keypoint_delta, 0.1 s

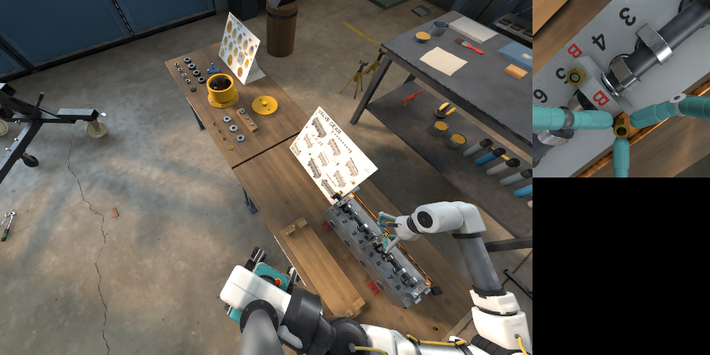R 471 841 146, 0 100 -1, 62 0 79, 19, tips 0 -15 167, 14 7 167, -14 8 167. Base. Camera 1016, -1 90 44, 100 1 0

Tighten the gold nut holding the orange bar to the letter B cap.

R501502500498500514500500487t500505500i497498500m503498500 B500500500
